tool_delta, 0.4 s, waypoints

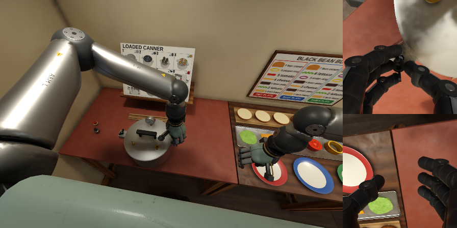R 339 581 175, 0 100 1, -98 -1 22, 45, tips 0 -30 145, 23 32 147, 0 32 147, -23 33 147. L 17 600 300, 0 100 -2, -66 2 75, 12, tips 0 14 144, 23 -6 146, 0 -15 145, -23 -5 146. Base. Camera 1589, 0 80 60, 100 0 0

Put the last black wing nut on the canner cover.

R500501500500500500499t500500500i500500500m500500499r500501500 L498506502500499501488t500491496i500504498m500509497r500501500 B500500500
